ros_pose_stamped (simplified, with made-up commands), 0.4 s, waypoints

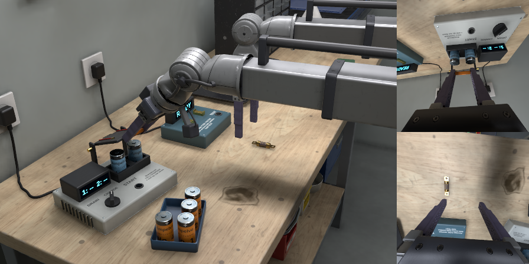R 673 -64 87, 0 0 -100, 0 100 0, 80. L 822 181 151, 67 -11 -73, 17 99 0, 36. Camera 286 840 597, 44 -76 -47, -87 -49 -3
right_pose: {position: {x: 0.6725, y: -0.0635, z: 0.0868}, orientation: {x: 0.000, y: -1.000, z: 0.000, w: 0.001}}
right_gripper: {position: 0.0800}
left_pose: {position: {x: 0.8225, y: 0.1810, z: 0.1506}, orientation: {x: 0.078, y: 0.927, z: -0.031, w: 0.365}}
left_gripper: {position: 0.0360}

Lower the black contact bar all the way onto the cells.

right_pose: {position: {x: 0.6725, y: -0.0638, z: 0.0867}, orientation: {x: 0.000, y: -1.000, z: 0.001, w: 0.000}}
left_pose: {position: {x: 0.8158, y: 0.1823, z: 0.1248}, orientation: {x: 0.080, y: 0.956, z: -0.023, w: 0.281}}
left_gripper: {position: 0.0297}
